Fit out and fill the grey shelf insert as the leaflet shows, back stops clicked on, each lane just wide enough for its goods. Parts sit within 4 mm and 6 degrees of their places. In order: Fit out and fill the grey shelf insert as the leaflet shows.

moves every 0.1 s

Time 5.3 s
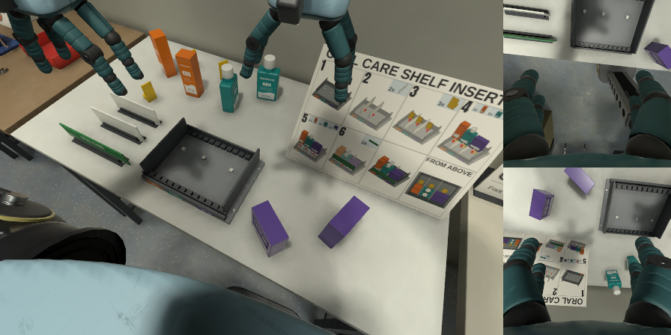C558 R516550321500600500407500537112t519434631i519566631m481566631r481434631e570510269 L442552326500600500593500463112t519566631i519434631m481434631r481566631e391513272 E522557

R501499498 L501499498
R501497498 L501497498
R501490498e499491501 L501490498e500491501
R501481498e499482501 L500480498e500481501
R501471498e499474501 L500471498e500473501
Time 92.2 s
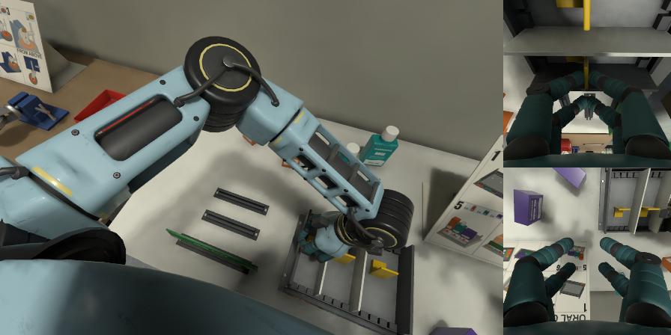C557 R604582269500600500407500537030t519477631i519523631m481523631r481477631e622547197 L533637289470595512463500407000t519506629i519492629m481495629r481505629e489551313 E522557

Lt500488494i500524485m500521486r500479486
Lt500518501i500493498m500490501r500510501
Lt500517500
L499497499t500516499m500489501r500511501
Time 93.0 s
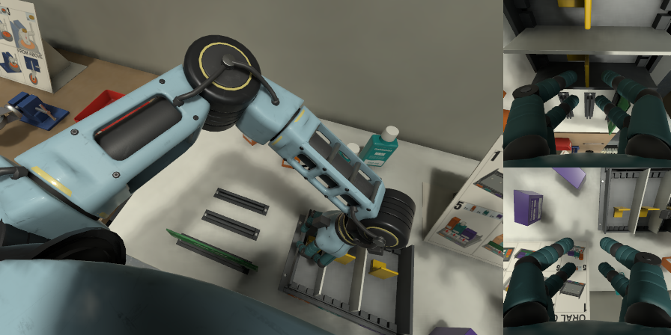C557 R604582269500600500407500537030t519477631i519523631m481523631r481477631e622547197 L533636289470595513463501407027t519523631i519480630m481481631r481519631e489550313 E522557

Lt500496501
Lt500497500
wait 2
L498492502500498500500t500512500i500488501m500488500r500512500
L496483507500494499500t500521500i500479500m500478500r500522500
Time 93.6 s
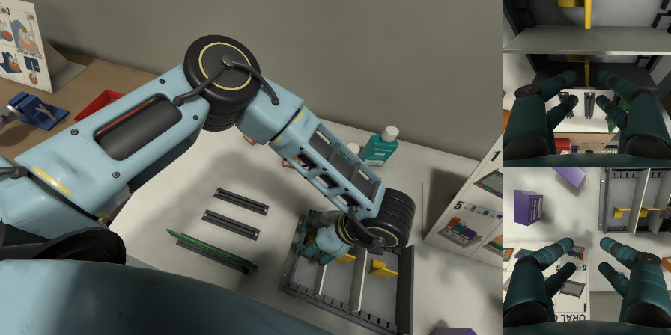C557 R604582269500600500407500537030t519477631i519523631m481523631r481477631e622547197 L533636289470595513463501407024t519520631i519480631m481480631r481520631e488550313 E522557

L492474520499484498500r500520500
L486469533499473497500
L482468545499464496500i500494500
L480468552500459495500
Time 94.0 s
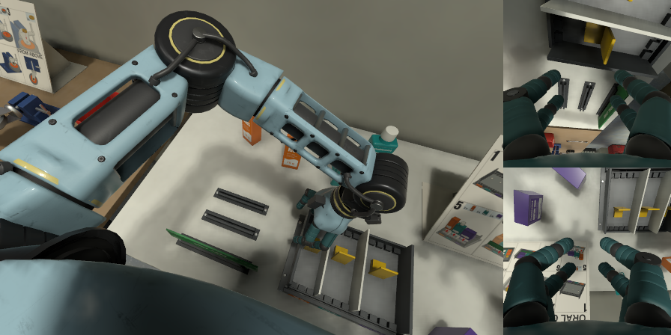C557 R604582269500600500407500537030t519477631i519523631m481523631r481477631e622547197 L530627298471596505487501401064t519540631i519460631m481460631r481540631e479545319 E522557

L479470554500457495500
L479470554501456495500
L479472554502456495500
L479473554503456495500
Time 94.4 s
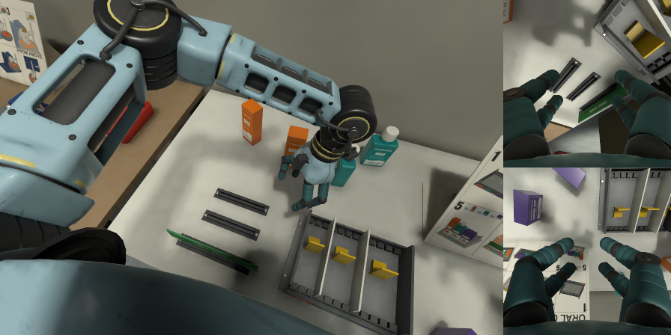C557 R604582269500600500407500537030t519477631i519523631m481523631r481477631e622547197 L525618315478597492535500406066t519540631i519459631m481459631r481541631e464541325 E522557

L478477554503456496500
L478479554503456496500
L478482554504455496500
L478484554505456497500e474491500
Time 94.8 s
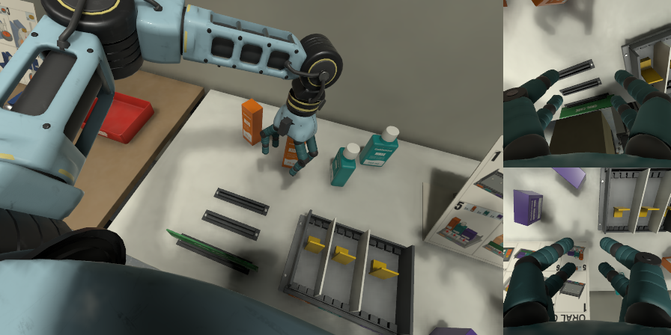C557 R604582269500600500407500537030t519477631i519523631m481523631r481477631e622547197 L518611332488598487575500434066t519540631i519459631m481459631r481541631e451539326 E522557

L478487553505456498500
L478489553506456498500
L479492553506456498500
L479494553506456499500
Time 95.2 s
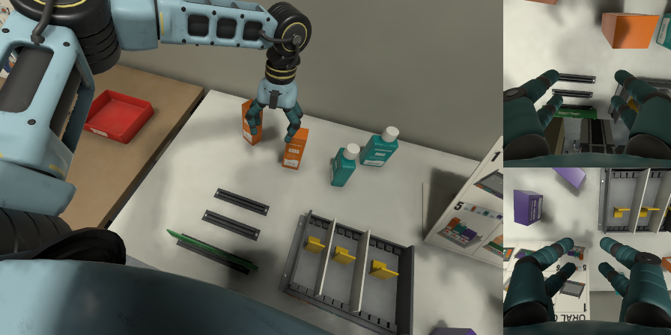C557 R604582268500600500407500537030t519477631i519523631m481523631r481477631e622547197 L512607350497599488598500478066t519540631i519459631m481459631r481541631e445537326 E522557

L479497553506456500500
L479499553506456501500
L479500553506456502500
L480502552506457502500
